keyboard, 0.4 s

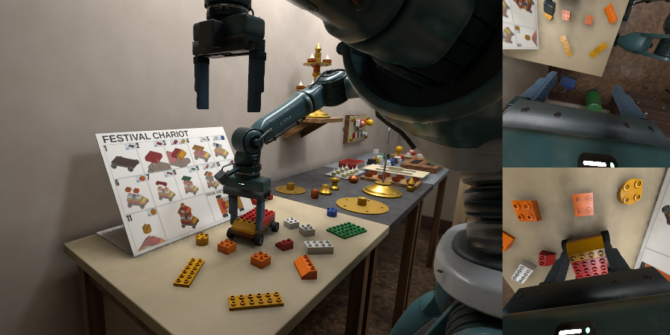R -5 295 722, 1 100 0, -88 1 48, 62. L -39 1 493, 0 100 1, 76 1 -65, 103. Base. Camera 346, 1 21 98, 100 -3 0

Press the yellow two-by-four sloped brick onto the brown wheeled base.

R> f1 x10
